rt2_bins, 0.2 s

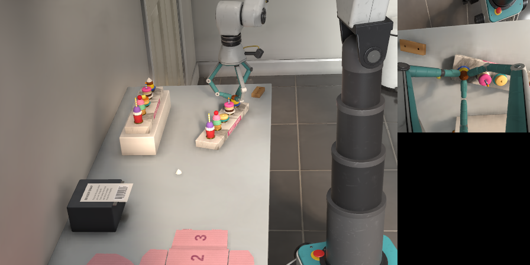R 265 -356 28, 0 0 -100, 76 65 0, 17, tips 0 -15 167, 13 8 167, -12 7 167. Base. Camera 589 1445 964, -10 -87 -49, -99 15 -8

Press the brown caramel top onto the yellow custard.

0 128 128 124 128 128 128 252 128 129 127 127 128 127 129 128 127 128 128 128
